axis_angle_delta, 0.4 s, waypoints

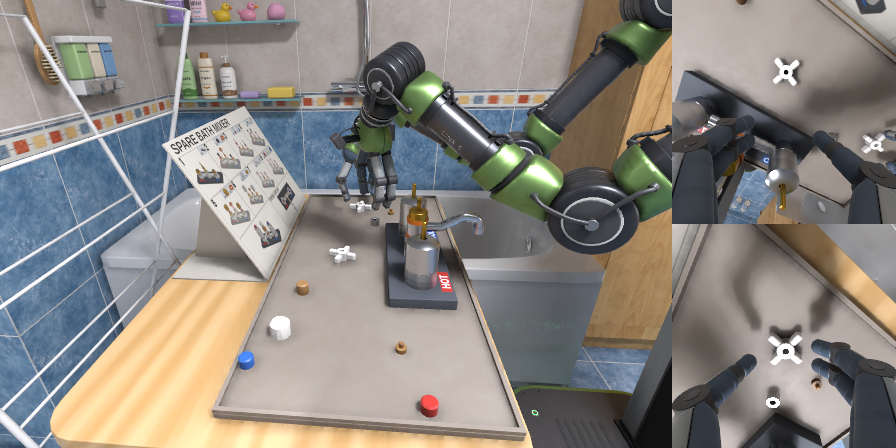R 653 -268 60, 0 1 -100, -74 -67 -1, 60, tips 0 -39 146, 12 38 146, -12 37 146. L 616 -47 139, 0 0 -100, 44 -90 0, 63, tips 0 41 145, 12 -40 146, -12 -39 147. Base. Camera 606 650 406, 11 -90 -43, -99 -11 -3

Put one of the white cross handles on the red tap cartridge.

right position: 0.0 0.0 -0.1; rotation: 0.02 0.09 1.00 0.9; thumb: 0.0 0.0 0.0; index: 0.0 0.0 0.0; middle: 0.0 0.0 0.0
left position: 5.6 3.6 -6.8; rotation: -0.21 -0.22 -0.95 1.0; gripper: 6.3; thumb: 0.0 0.0 0.0; index: 0.0 -0.1 0.0; middle: 0.0 0.0 0.0
base: 0.0 0.0 0.0
